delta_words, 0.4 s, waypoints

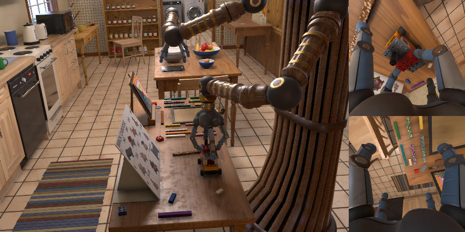R -18 524 2237, 0 100 0, -83 0 -56, 195, tips 0 -110 179, 109 0 179, 0 109 179, -109 0 179. L 126 725 1325, 1 99 -14, 100 0 5, 57, tips 0 39 178, 124 0 174, -1 -38 176, -116 0 177. Base. Camera 1598, -2 39 92, 100 4 0

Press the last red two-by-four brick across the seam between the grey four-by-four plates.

R left 1 ccw 1t500500500i500500500m500500500r500500500 L up 1 near 2 tipright 1 close 14t500479491i507500496m501529487r500500500 B500500500
